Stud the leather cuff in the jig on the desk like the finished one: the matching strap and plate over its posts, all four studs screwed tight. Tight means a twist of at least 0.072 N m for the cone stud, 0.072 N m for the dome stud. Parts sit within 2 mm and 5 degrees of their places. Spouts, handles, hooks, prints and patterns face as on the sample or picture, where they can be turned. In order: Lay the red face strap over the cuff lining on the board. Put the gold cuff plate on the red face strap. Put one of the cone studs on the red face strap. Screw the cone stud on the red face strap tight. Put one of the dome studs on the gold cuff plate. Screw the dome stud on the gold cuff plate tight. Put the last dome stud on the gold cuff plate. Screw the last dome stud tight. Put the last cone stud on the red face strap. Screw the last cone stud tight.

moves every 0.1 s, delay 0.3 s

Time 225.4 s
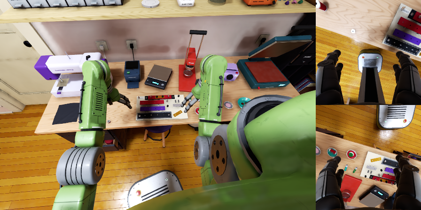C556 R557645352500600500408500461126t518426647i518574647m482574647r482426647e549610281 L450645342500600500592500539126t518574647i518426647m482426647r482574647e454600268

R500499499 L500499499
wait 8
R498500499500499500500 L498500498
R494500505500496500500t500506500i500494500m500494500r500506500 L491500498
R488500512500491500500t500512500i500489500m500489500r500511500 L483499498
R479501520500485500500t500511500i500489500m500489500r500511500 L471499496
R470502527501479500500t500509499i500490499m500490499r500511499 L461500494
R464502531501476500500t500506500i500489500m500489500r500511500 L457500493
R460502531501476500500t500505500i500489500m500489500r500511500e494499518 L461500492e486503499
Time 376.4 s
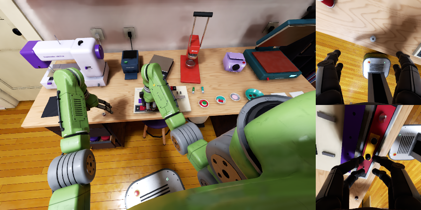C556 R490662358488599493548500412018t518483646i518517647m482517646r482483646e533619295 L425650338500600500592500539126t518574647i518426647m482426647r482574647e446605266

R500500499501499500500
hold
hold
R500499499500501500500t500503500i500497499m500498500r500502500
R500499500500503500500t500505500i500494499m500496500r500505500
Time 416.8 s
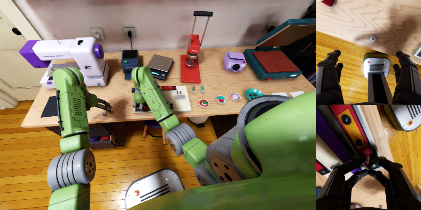C556 R480663361487599506455500411009t518487646i518512646m482505643r482493644e529623295 L425649338500600500592500539126t518574647i518426647m482426647r482574647e446605266

R508500500500559500500
R508499499500558500500
R507499497500555500500
R506499496500549500500
R504499497500530500500
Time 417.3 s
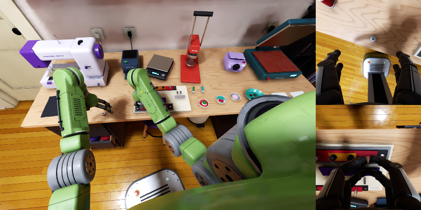C556 R484663364500599514400500501009t518487646i518512646m482505643r482493644e527627295 L425649337500600500592500539126t518574647i518426647m482426647r482574647e446605266

R501499498500510500500
hold
hold
R500498500500495500500i499491497m500496499r500504499
R499496500500487500500t500503499i500496499m500498500r500502500
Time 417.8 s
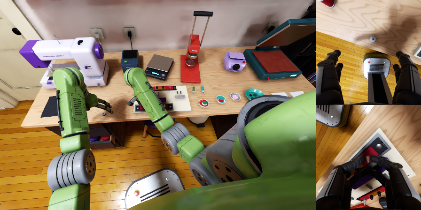C556 R487663363509599511423500564009t518487646i518512646m482505643r482493644e525627297 L425649337500600500592500539126t518574647i518426647m482426647r482574647e446605266

R497495501500471500500t500499500i500501500m500501500r500499500
R495495501500456500500
R494496501500449500500t500498500i500502499m500502499r500498499
R494499500500448500500t500497500i500504500m500506500r500496500
R494499499500448500500m500508502r500494502
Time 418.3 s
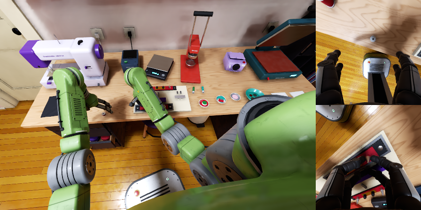C556 R486662363507599513411500545010t518487646i518513647m482506644r482492644e525626297 L425649337500600500592500539126t518574647i518426647m482426647r482574647e446605266

R494500497500448500500m500508503r500494503
R495499496500448500500t500499500i500502500m500506502r500495502
R496499494500448500500t500499501m500504501
R496500493500448500500
R497501494500450500500r500499500
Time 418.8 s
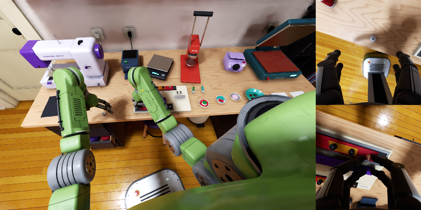C556 R482661363493599512412500452017t518484646i518516646m482513645r482486645e527625296 L425649338500600500592500539126t518574647i518426647m482426647r482574647e446605266

R499503494500459500500
R500504495500470501500
R500503497500484501500
hold
hold
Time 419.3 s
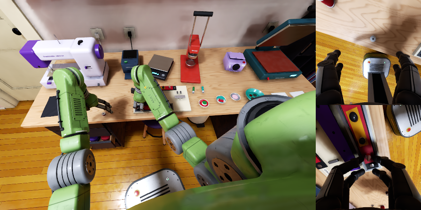C556 R479662360487599502485500401019t518483647i518518646m482517646r482483646e528622296 L425649338500600500592500539126t518574647i518426647m482426647r482574647e446605266

Rt501503499i500498500m500498500r500502500
R501499500500502500500t501506499i500496500m500496500r500504500
R501499500500505500500t500505500
R500499500501510500500i500496500m500496500r500504500
R501499502500522500500t500501499i500498499m500498499r500502499e500498497 Le500501501
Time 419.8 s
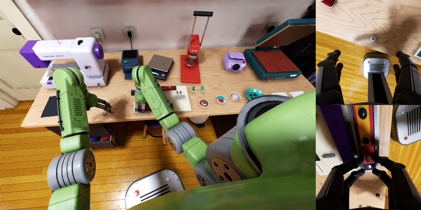C556 R479663359486599500499500400018t518483647i518517646m482517646r482483646e529622297 L425649338500600500592500539126t518574647i518426647m482426647r482574647e446605266

R502500503500535500500t500504498i500494498m500495498r500506498
R503500504500545500500
R504500505500550500500t500505498i500493498m500495498r500505498
R505499505500553500500i500494498m500497499
R506499503500554500500
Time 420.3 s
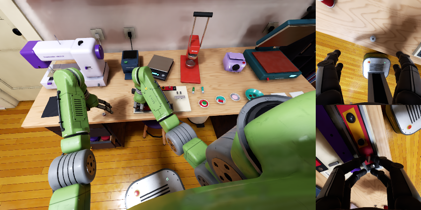C556 R480664361487599505466500406011t518487646i518514646m482512645r482489645e529623295 L425650338500600500592500539126t518574647i518426647m482426647r482574647e446606266

R506499502500553500500r500501500
R507500501500553500500
R507500499500553500500
R507499498500552500500
R506499497500545500500
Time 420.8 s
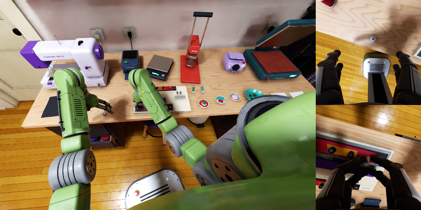C556 R483664363496599514403500475009t518488646i518513646m482508644r482493644e527626295 L425650338500600500592500539126t518574647i518426647m482426647r482574647e446606266

R505500497500535500500
R503500498500519500500
R501499499500506500500
Rt500503499i500495498m500500501r500499500
Rt500502500i500496499m500501501r500498501
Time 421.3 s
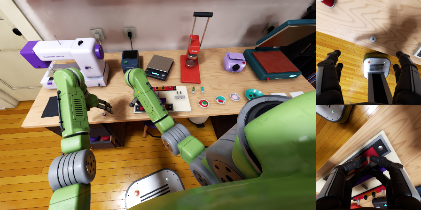C556 R486664363508599511419500558009t518488646i518513646m482508644r482493644e525627297 L425650338500600500592500539126t518574647i518426647m482426647r482574647e446606266

R501499500500499500500i500497499r500499500
R500498500500494500500t500501500i500499500
R499497500500486500500t500500499i500501500m500500499
R497496501500470500500t500499499m500501499r500499500
R495495501500454500500t500498500i500502500m500502500r500498500
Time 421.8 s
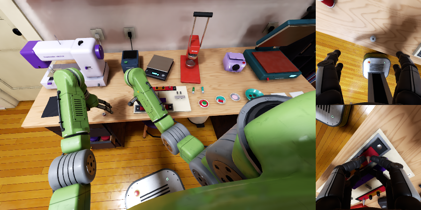C556 R486664363509599511421500562010t518487647i518513646m482508645r482492644e525626297 L425650338500600500592500539126t518574647i518426647m482426647r482574647e446606266

R494496500501446500500t500497500i500503500m500504500r500497500
R493499499500444500500m500506501r500494501
R494499498500444500500t500498500m500506502r500494502
R494499497500445500500t500498501m500505502r500494502
R494500495500445500500i500501500
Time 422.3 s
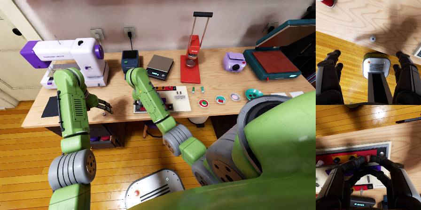C556 R483662363499599514400500492015t518485646i518516646m482511644r482490644e526626296 L425650338500600500592500539126t518574647i518426647m482426647r482574647e446606266

R495500494500445500500m500502501
R497499493500445500500
R499499493500445500500
R500499492500444501500
R501499492500444501500
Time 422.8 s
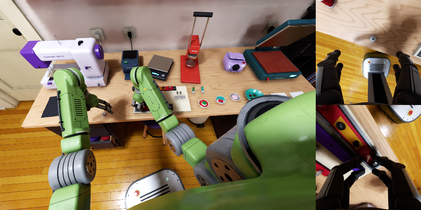C556 R480662361488599506457500410019t518482647i518517646m482517646r482483646e528624296 L425650338500600500592500539126t518574647i518426647m482426647r482574647e446606266

R503499492501445500500
R504499493501445500500
R505499494500444500500
R506499495500444500500
R507500496500444500500
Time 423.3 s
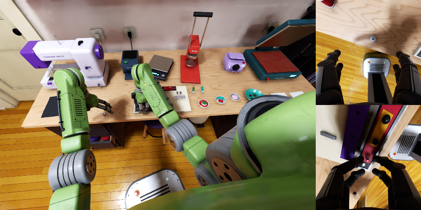C556 R480662357488599493556500417019t518482647i518517646m482517647r482483646e528617297 L425650338500600500592500539126t518574647i518426647m482426647r482574647e446606266

R507501498501446500500
R506503499501456500500
R505504499500468500500
R503503499500483500500
hold
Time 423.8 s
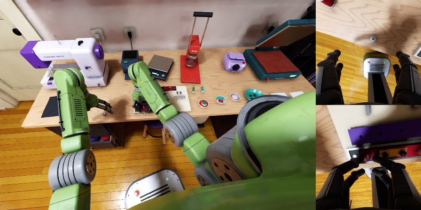C556 R484663355500599487600500505019t518482647i518517646m482517647r482483646e526608299 L425650337500600500592500539126t518574647i518426647m482426647r482574647e446606266

hold
R500499499500500500500
hold
Rt500503500i500498500m500497500r500502500
R501499499500501500500t500506500i500496500m500495500r500504500
R500499500500502500500m500495500r500504500
R500499500500505500500i500496500r500504500
R499500499500510500500t500503499i500497499m500496499r500503499
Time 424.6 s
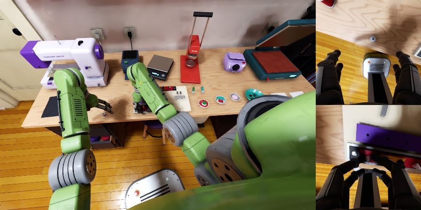C556 R485664355504599487596500526018t518483647i518517646m482517647r482483646e526607299 L425650338500600500592500539126t518574647i518426647m482426647r482574647e446606266

R498500499500522500500t500505497i500494497m500494497r500506497
R496499499500535500500
R495499500500545500500t500507498i500492498m500494498r500505499
R494499501500550500500i500493498
R495500503500552500500r500502500
